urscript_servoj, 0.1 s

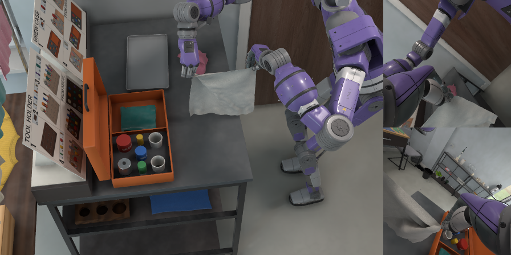R joints 106 6 -63 56 93 -76 -47, 590 91 1065, 8 4 -100, 0 100 4, 0, tips 17 41 125, 17 52 126, 4 44 124, -13 47 121. L joints 86 67 -51 138 100 -58 -31, 357 92 1071, 25 -18 -95, 5 98 -17, 0, tips 12 -44 124, 22 -45 124, 4 -51 127, -13 -48 122. Torso joints 447. Base. Camera 720 1358 2507, -6 -58 -81, -99 12 -2
servoj([1.8551, 0.1013, -1.0935, 0.9692, 1.6163, -1.3204, -0.8144]) # right
rq_move(255) # right
set_thumb([0.017, 0.041, 0.125]) # right
set_index([0.017, 0.052, 0.126]) # right
set_middle([0.004, 0.044, 0.124]) # right
set_ring([-0.013, 0.047, 0.121]) # right
servoj([1.4981, 1.1731, -0.8952, 2.4016, 1.7540, -1.0100, -0.5404]) # left
rq_move(255) # left
set_thumb([0.012, -0.044, 0.124]) # left
set_index([0.022, -0.045, 0.124]) # left
set_middle([0.004, -0.051, 0.127]) # left
set_ring([-0.013, -0.048, 0.122]) # left
set_torso([0.447])
set_base([0.000, 0.000, 0.0000])

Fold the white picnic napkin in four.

servoj([1.8542, 0.0997, -1.0939, 0.9675, 1.6142, -1.3175, -0.8169]) # right
set_thumb([0.018, 0.063, 0.115]) # right
set_index([0.019, 0.036, 0.120]) # right
set_middle([0.004, 0.041, 0.122]) # right
servoj([1.4991, 1.1726, -0.8952, 2.4026, 1.7524, -1.0106, -0.5376]) # left
set_thumb([0.017, -0.064, 0.116]) # left
set_index([0.019, -0.036, 0.120]) # left
set_middle([0.005, -0.042, 0.122]) # left
set_ring([-0.013, -0.047, 0.122]) # left
set_base([0.000, 0.000, -0.0001])
